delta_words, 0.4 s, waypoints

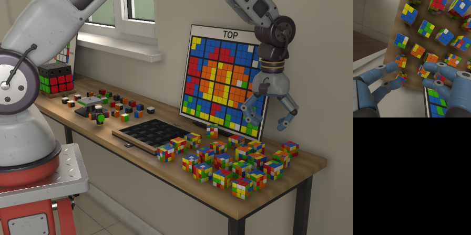R 236 391 996, 0 100 1, -91 0 42, 46, tips 18 -33 135, 18 28 131, -18 28 131, -18 -28 131. Base. Camera 1286, -1 34 94, 100 2 0

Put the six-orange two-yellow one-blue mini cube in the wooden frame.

R right 32 down 43 near 5 cw 13 close 12t500502499i500493498m500493498r500507498
